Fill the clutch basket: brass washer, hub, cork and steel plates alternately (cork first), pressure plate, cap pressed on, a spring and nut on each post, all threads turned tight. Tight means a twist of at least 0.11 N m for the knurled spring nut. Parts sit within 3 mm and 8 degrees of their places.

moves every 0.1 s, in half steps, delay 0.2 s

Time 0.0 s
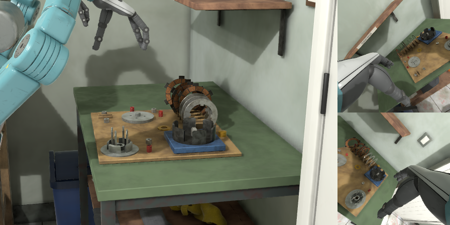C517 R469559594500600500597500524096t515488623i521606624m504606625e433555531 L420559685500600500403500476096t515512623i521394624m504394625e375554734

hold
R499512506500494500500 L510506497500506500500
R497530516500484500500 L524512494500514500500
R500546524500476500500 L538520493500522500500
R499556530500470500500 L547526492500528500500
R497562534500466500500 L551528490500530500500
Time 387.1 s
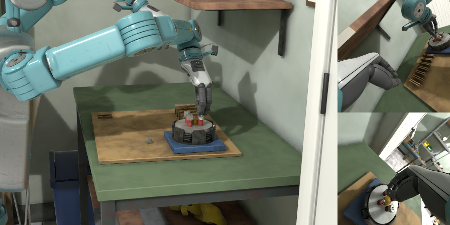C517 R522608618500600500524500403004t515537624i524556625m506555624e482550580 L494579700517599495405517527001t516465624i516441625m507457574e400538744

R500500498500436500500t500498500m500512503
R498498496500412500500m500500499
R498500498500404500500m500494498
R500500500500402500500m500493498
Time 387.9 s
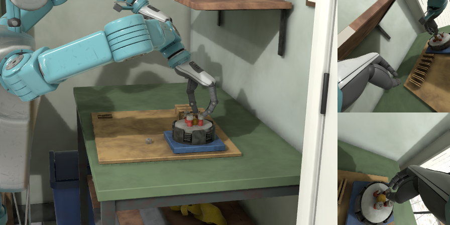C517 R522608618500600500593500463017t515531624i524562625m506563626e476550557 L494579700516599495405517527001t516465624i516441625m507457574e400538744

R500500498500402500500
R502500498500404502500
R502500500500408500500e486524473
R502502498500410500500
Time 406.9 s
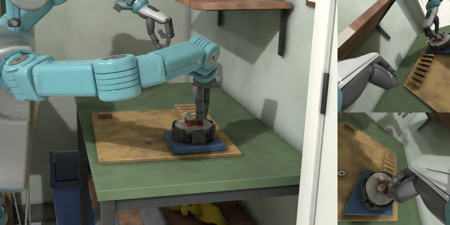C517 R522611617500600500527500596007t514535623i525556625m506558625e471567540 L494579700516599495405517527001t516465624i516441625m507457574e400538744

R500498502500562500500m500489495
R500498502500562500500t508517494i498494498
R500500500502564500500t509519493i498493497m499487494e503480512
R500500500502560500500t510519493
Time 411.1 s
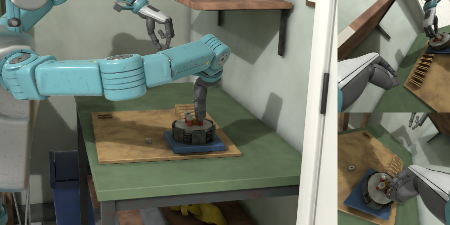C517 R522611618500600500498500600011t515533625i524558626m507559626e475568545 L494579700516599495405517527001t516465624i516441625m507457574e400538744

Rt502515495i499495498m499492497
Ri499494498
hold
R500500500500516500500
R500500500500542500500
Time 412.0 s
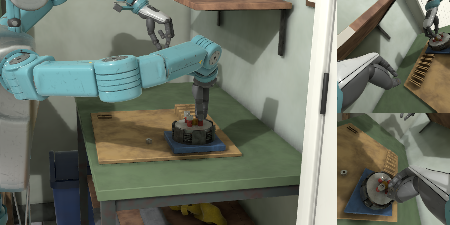C517 R522611617500600500523500597008t513535624i524557625m506559626e471568541 L494579700516599495405517527001t516465624i516441625m507457574e400538744

R500500500500564500500t505515495i498496498m500489495e491488491
R500500500500564500500t505514496i499497499
R500500500500548500500
Rt507515496
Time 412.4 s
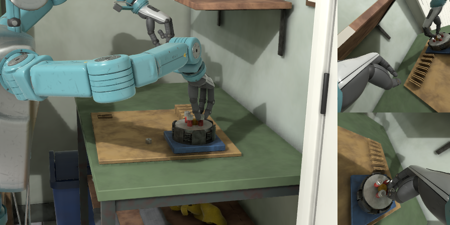C517 R522611618500600500565500576008t513535624i523555624m506560626e469567538 L494579700516599495405517527001t516465624i516441625m507457574e400537744

R502500500500506500500t508517494i499495498m499488494
Rt509519493i499494498m499486494
Rt509520492i498494497m499486493
Rt509519493
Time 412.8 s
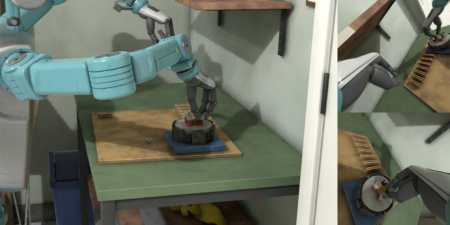C517 R522611618500600500579500561007t511535624i524555624m507560626e469566538 L494579700516599495405517527001t516465624i516441625m507457574e400537744

Rt504509497i499497499m499493497
Rt500499500i501500500m499500500
Ri500501500m500501500
Rt501499500i500502500m500502500
Rt501499500i500503500m500502500
Rt501498500i500503500m500503500
Rt501498500i500503500
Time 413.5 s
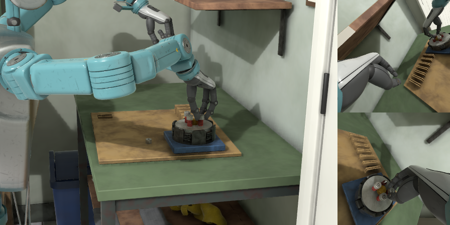C517 R522611618500600500579500561011t511533624i524557624m507562626e469566538 L494579700516599495405517527001t516465624i516441625m507457574e400537743

hold
R498492500
R498482500t501500500i500501500
R494476501500494500500t502500500i500502500m500499499
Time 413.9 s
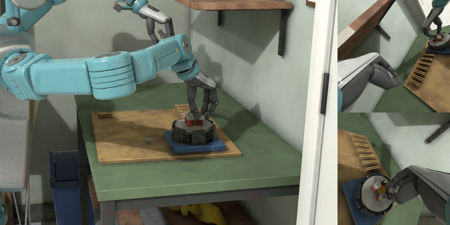C517 R522611618500600500580500561016t512531624i524560624m507564626e469566538 L495579700516599495405517527001t516465624i516441625m507457574e400537743

R488476499500488500500t502500500i500502501
R480480498500478500500t502499500i500502501
R470486499500468500500t502499501
R464490501500464500500
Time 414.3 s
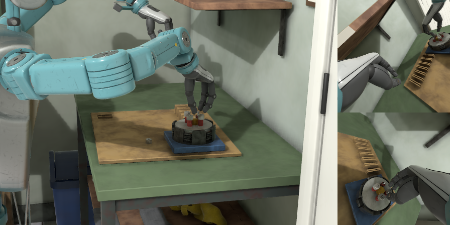C517 R520606618500600500575500566017t514531624i524562625m507563625e468565538 L494579700516599495405517527001t516465624i516441625m507457574e400537743

R462494501500462502500
R462498501500460502500
R462502501500462500500e491502491 Le500502500
R462506503500462500500e491500491
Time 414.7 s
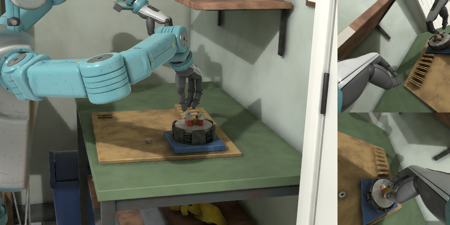C517 R513604618500600500558500581018t515530625i524563625m507563625e466566535 L494579700516599495405517527001t516465624i516441625m507457574e400537743

R462510503500462500500
R462514503500462502500
R464516503500462502500
R466518503500460500500
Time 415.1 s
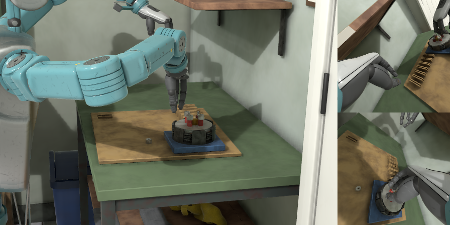C517 R504606618501600500529500596018t515530625i524563625m507563625e464567533 L494579700516599495405517527001t516465624i516441625m507457574e400537743

R468520503500460500500
R468522505500462500500
R470524504500462500500
R470524504500462502500
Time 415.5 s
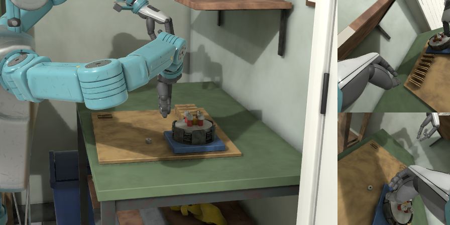C517 R496610619500600500500500600018t515530625i524563625m507563625e465569533 L494579700516599495405517527001t516465624i516441625m507457574e400537743

R472526504500462502500
R472528504500462500500
R472528504500462500500e516498519
R478524504500468500500
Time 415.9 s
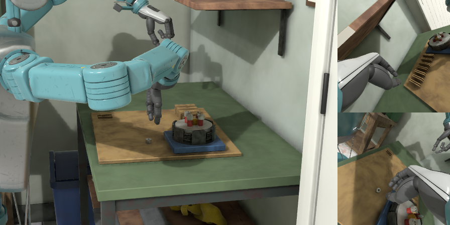C517 R490615620500600500471500596018t515530625i524563625m507563625e467570535 L494579700516599495405517527001t516465624i516441625m507457574e400537743

R488516503500478500500
R494508502500488500500
hold
R498500500
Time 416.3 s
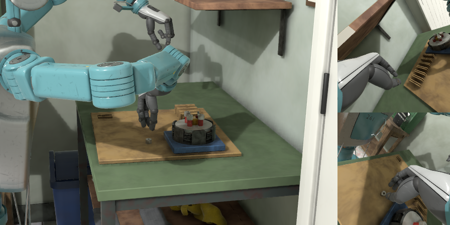C517 R486620621500600500452500588018t515530625i524563625m507563625e469571538 L494579700516599495405517527001t516465624i516441625m507457574e400537743

hold
hold
R500504500
R500522498t500497500i500504500m500503500
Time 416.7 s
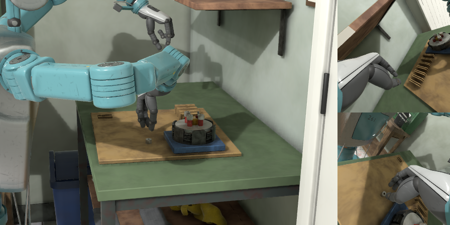C517 R486620621500600500451500587018t515530625i524563625m507563625e470571538 L494579700516599495405517527001t516465624i516441625m507457574e400537743

R500540498
R500542498i500503500
R500536498
R500526500
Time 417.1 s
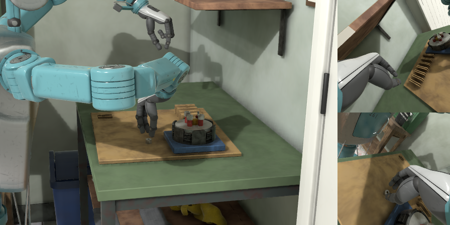C517 R486626621500600500451500587023t515528625i524566625m507566625e470572538 L494579700516599495405517527001t516465624i516441625m507457574e400537743

R500516500
R500508500
hold
hold
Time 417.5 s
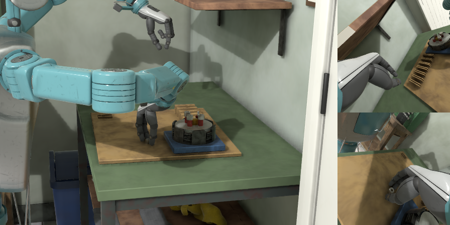C517 R486631621500600500451500587024t515527625i524566625m507566625e470574538 L494579700516599495405517527001t516465624i516441625m507457574e400537743

Rt500507500i500495500m500495500
hold
Rt500507500i500495500m500495500
Rt500506499i500495500m500495500
Rt500506499i500495500m500495500
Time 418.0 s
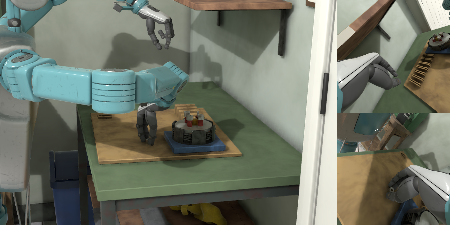C517 R486630621500600500451500587015t515532625i524562625m507562625e470574538 L494579700516599495405517527001t516465624i516441625m507457574e400537743

Rt500501500i500495500m500500499
Ri500495500m500501499
Rt500505499i499499500m499496499
Rt501510497i499498498m499493498
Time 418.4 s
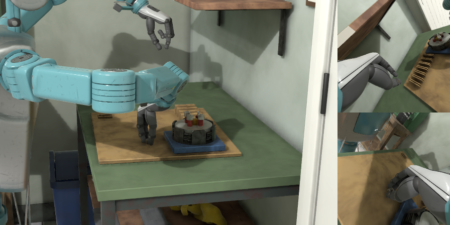C517 R486630621500600500451500587011t515533625i524558626m507561626e470574538 L494579700516599495405517527001t516465624i516441625m507457574e400537743

R502502500
Rt501511496i499496498
Rt500511497i499495499m500494498
R500498500
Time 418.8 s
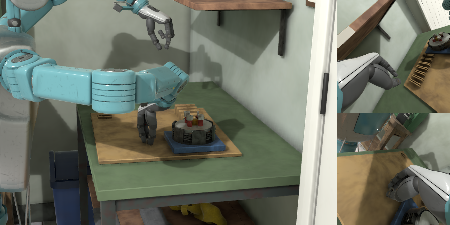C517 R486631621500600500451500587009t516535625i524558625m506559625e470574538 L494579700516599495405517527001t516465624i516441625m507457574e400537743

R500492500t500510497
R502476502
R508456501498496500500
R518440502498494500500e507474511
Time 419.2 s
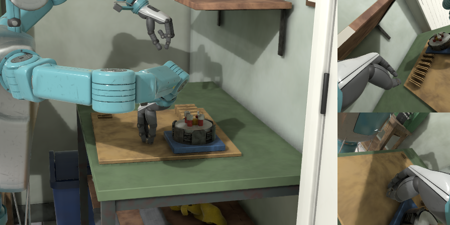C517 R486629621500600500451500587008t515535625i524557626m506559626e470574538 L495579700516599495405517527001t516465624i516441625m507457574e400537743

R533430505500492500500
R547430506500490500500
R561436507500488500500
R573446510500488500500
